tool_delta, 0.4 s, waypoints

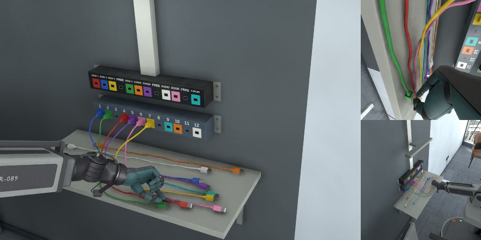R -102 790 1025, 71 58 -41, 45 7 89, 0, tips 16 38 119, 17 56 121, 6 35 83, -8 31 76, -18 32 68. Base. Camera 820, -2 46 89, 100 5 0

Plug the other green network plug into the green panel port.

R510496502502494497507t499492503i498510502m500501503r500501502l500501502 B500500500
